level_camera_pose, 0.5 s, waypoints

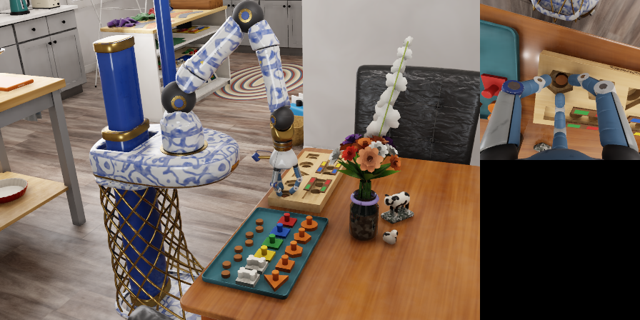R 99 820 1589, 0 100 1, 66 -1 75, 32, tips 0 -24 146, 21 12 147, -20 12 147. Base. Camera 1604, -2 41 91, 100 6 0
R525705647500600501566499575032t500500500i500500500m500500500 B500500500

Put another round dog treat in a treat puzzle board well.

R522703642500600501568500573034t500499500i501501500m499501500
